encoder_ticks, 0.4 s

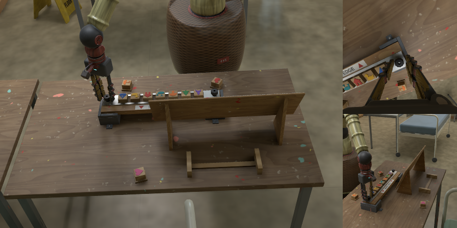R joints 62 28 33 73 0 46 162, 333 -573 95, 0 1 -100, -69 -72 0, 38. Torso joints 255. Base. Camera 1591 -682 1160, -69 20 -70, 34 94 -7
2756,2366,2427,2880,2049,2568,3886,38,255,0,0,2048

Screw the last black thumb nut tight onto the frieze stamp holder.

2756,2368,2425,2880,2050,2570,3293,38,255,0,0,2048
